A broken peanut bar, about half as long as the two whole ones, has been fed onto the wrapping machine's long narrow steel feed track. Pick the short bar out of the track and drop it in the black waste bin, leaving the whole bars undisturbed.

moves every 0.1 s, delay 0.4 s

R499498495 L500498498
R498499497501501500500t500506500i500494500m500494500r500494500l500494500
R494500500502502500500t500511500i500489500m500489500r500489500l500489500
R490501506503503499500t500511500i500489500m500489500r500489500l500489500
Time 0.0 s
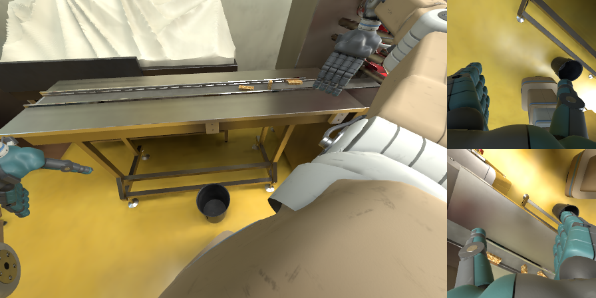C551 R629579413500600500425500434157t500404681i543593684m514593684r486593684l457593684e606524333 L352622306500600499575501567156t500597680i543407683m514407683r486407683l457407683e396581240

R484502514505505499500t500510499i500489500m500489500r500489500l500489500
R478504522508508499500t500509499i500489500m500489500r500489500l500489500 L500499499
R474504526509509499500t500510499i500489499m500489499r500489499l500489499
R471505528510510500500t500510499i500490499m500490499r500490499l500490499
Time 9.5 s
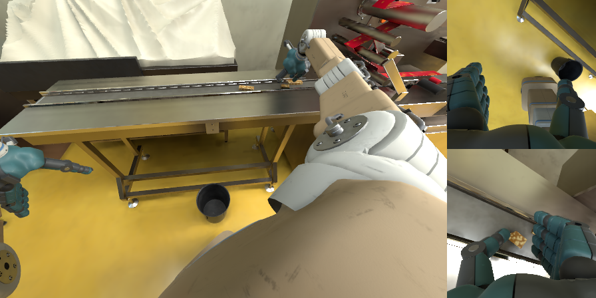C551 R595602469502582558585468542050t500461680i543536683m514536683r486536683l457536683e585551347 L352622305500600499575501567156t500597680i543407683m514407683r486407683l457407683e396581240

hold
R500498495
hold
hold
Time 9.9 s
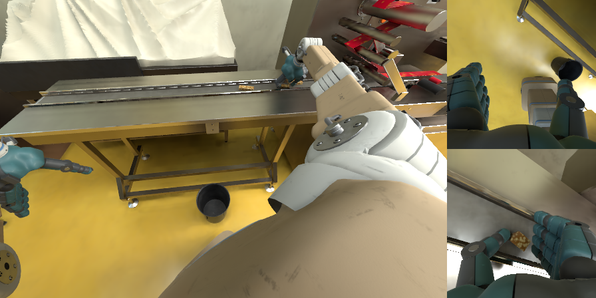C551 R595609469502582558585468542050t500461680i543536683m514536683r486536683l457536683e584554348 L352622305500600499575501567156t500597680i543407683m514407683r486407683l457407683e396581240

R500500495t500503500i500498500m500498500r500498500l500498500
R500502495t500502499i500500501m500500501r500500501l500500501
R500502495t500505499i500498500m500498500r500498500l500498500
Rt500509498i500497499m500497499r500497499l500497499
R501501496t500510498i500495499m500495499r500495499l500495499
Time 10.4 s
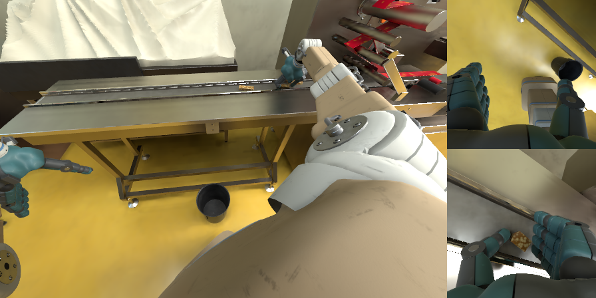C551 R595610469502582558585468542050t500461680i543536683m514536683r486536683l457536683e584554348 L352622305500600499575501567156t500597680i543407683m514407683r486407683l457407683e397581240

Rt500509498
R500498496501500499500t500507499i500496500m500496500r500496500l500496500
Rt500506500i500496500m500496500r500496500l500496500
Rt500505500i500496500m500496500r500496500l500496500
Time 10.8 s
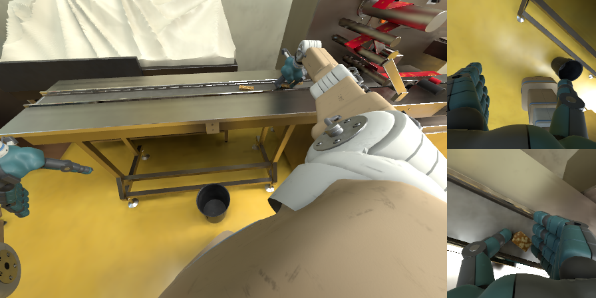C551 R595610469502581558585468542044t500465679i543535683m514535683r486535683l457535683e584554348 L353622306500600499575501567156t500597680i543407683m514407683r486407683l457407683e397581240

Rt500501501
R500493496t500502500i500497500m500497500r500497500l500497500
R500488496t500503500i500497500
R500478496t500504499m500497500r500497500
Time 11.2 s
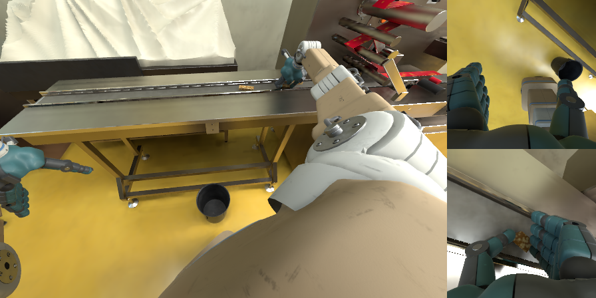C551 R595611469502581558585467542031t500473678i543530683m514530683r486530683l457530683e584555347 L352622306500600499575501567156t500597680i543407683m514407683r486407683l457407683e397581240

R500471495i500497500l500498500
R499468493t500502500i500498500m500498500r500498500l500499500
R498471490
R498480488
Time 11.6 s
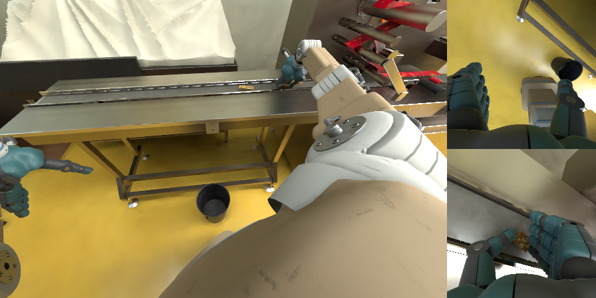C551 R595609469503581558585467542029t500473679i543528683m514528683r486528683l457528683e585554347 L352622305500600499575501567156t500597680i543407683m514407683r486407683l457407683e397581240

R499489488
R499495492t500504499
Rt500503500
R500497497t500503499l500499500
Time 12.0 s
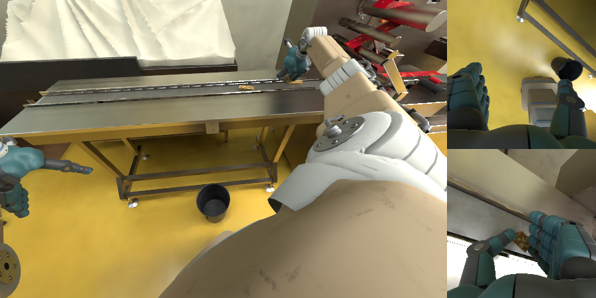C551 R594598468503581558584467542028t500473679i543527683m514527683r486527683l457527683e589550345 L352622305500600499575501567156t500597680i543407683m514407683r486407683l457407683e397581240

Ri500498500m500498500r500498500
hold
hold
R497497491498500500500
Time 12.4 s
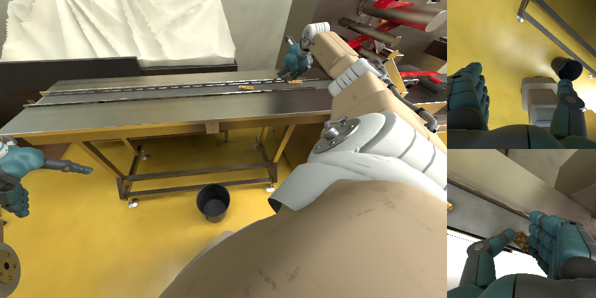C551 R594595466503581559585467542028t500473679i543527683m514527683r486527683l457527683e593549343 L352622306500600499575501567156t500597680i543407683m514407683r486407683l457407683e396581240

R493495484495499499500
R487493474491498498500
R482491464488497498500t500504499i500497499m500497499r500497499
R477491456486497497500t500506498l500498499
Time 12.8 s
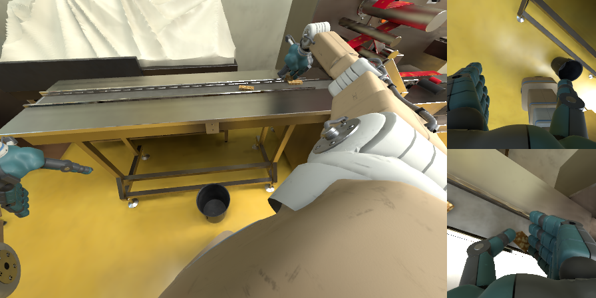C551 R594595466503581558585467542028t500474679i543527684m514527684r486527684l457527684e593549343 L352622305500600499575501567156t500597680i543407683m514407683r486407683l457407683e396581240

R476491451484497496500t500507498
R476493449484497496500t500508498i500496499m500496499r500496499l500498499
R477494449485496495500t500508498l500497500
R477496448486496495500l500497499
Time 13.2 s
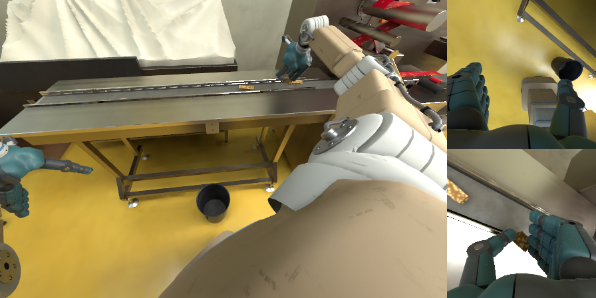C551 R588594456503587548583471548028t500474679i543527684m514527684r486527684l457527684e597546341 L352622305500600499575501567156t500597680i543407683m514407683r486407683l457407683e396581240

R477496448486497495500t500508498i500495499m500496499r500496499l500496499
R477498448487497495500
R477500448488496495500
R477501448490496495500
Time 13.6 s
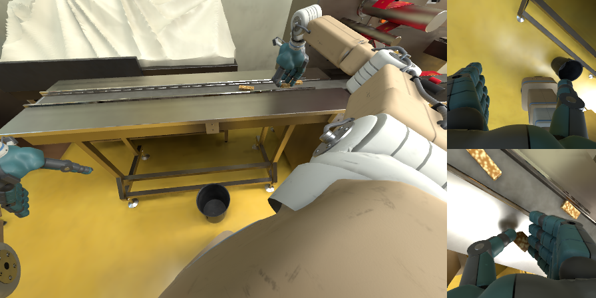C551 R578592436508595529578476557025t500475679i543526683m514526683r486526683l457526683e601542339 L352622306500600499575501567156t500597680i543407683m514407683r486407683l457407683e397581240

R477503448491496495500
R476504449492496497500
R475507450492496498500
R476509450493496499500
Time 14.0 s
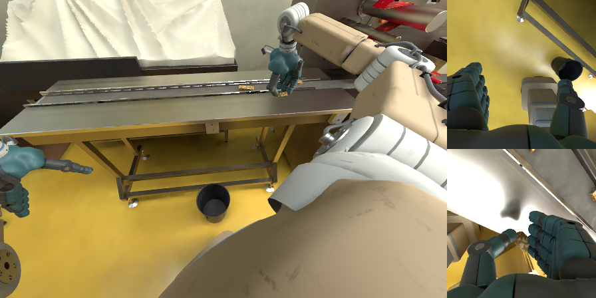C551 R568592415515598513573480565025t500476679i543526683m514526683r486526683l457526683e603540337 L352622306500600499575501567156t500597680i543407683m514407683r486407683l457407683e397581240

R477513451493496500500
R478518453494496501500
R478523455494496503500
R478529459494496505500
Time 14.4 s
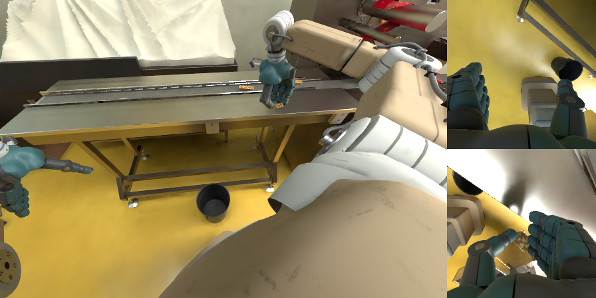C551 R557595394521598503568483571024t500476679i543526683m514526683r486526683l457526683e605540336 L353622306500600499575501567156t500597680i543407683m514407683r486407683l457407683e397581240

R478534463494495507500
R477538470495496509500
R476540476496497511500
R475542481497498512500
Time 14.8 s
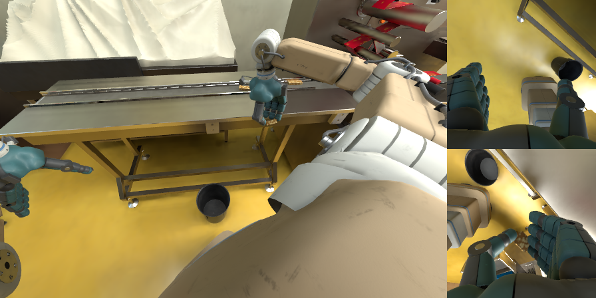C551 R547603374521598497564489576024t500476679i543526683m514526683r486526683l457526683e605547335 L353622306500600499575501567156t500597680i543407683m514407683r486407683l457407683e397581240

R475544485498498512500
R476545489499499512500
R477546492500500512500
R478547493501501511500
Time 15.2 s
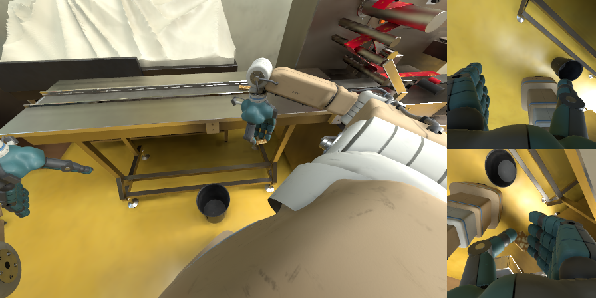C551 R537620361510599491559502580024t500476679i543526683m514526683r486526683l457526683e604565330 L353622306500600499575501567156t500597680i543407683m514407683r486407683l457407683e397581240

R480548492501501510500
R480548494502502509500
R481549496502503507500
R481549498502504506500
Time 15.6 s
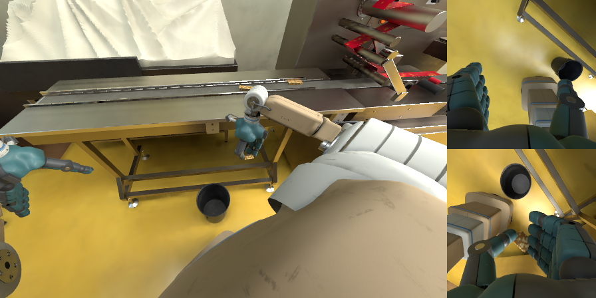C551 R526641357493599488556514581024t500476679i543526683m514526683r486526683l457526683e601586320 L353622306500600499575501567156t500597680i543407683m514407683r486407683l457407683e397581241

R481549499503504506500
R481548501503505505500
R481548502503505504500
R480548503504505503500
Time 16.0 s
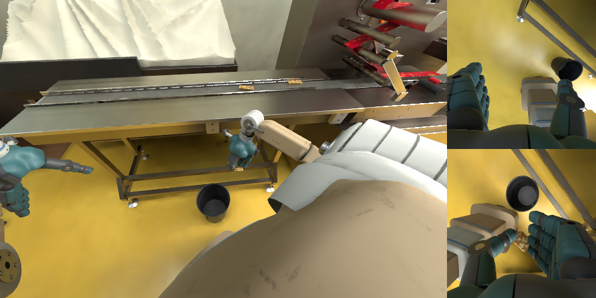C551 R518660355481598489556520580024t500476679i543526683m514526683r486526683l457526683e593603306 L353622306500600499575501567156t500597680i543407683m514407683r486407683l457407683e397581241

R479549502504505502500
R479548502503505501500
R478547502503505500500
R478547502503505499500
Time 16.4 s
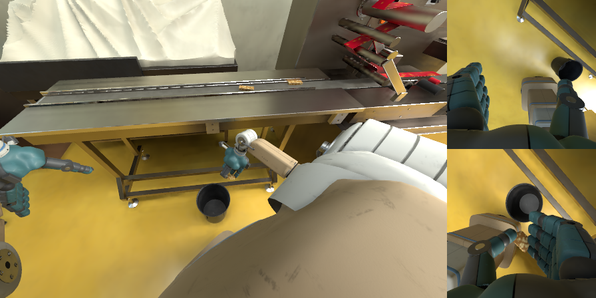C551 R509685355472596493560523577024t500476679i543526683m514526683r486526683l457526683e581614296 L353622306500600499575501567156t500597680i543407683m514407683r486407683l457407683e397581241

R477547501504505499500
R475546501504505499500
R475545501504504498500
R477540502505503498500
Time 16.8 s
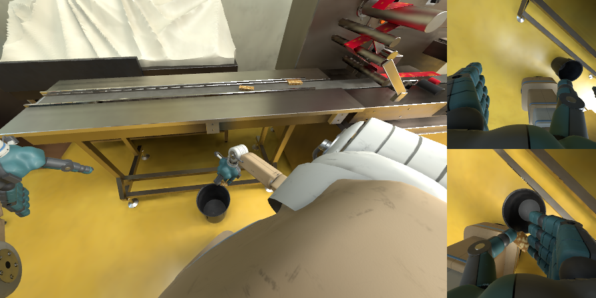C551 R500707356470595498564522574024t500476679i543526683m514526683r486526683l457526683e566620292 L353622306500600499575501567156t500597680i543407683m514407683r486407683l457407683e397581241

R480534502505503497500
R485524502505503497500t500508497i500496499m500496499r500496499l500498500
R490514503504503498500
R497505502503502499500
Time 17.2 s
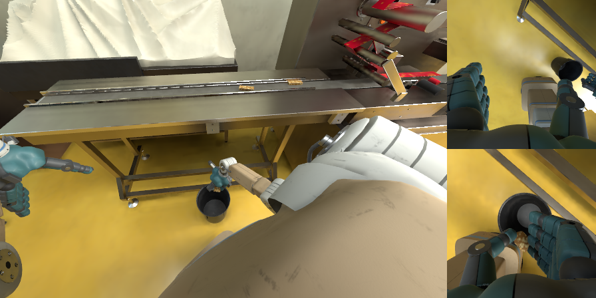C551 R489728355471596503568519571024t500476679i543526683m514526683r486526683l457526683e548621295 L353622306500600499575501567156t500597680i543407683m514407683r486407683l457407683e397581241

R500499502
Rt500506498i500496499
Rt500503499i500498499m500498499r500498499l500499500
Rt500501500i500499500m500499500r500499500l500500501
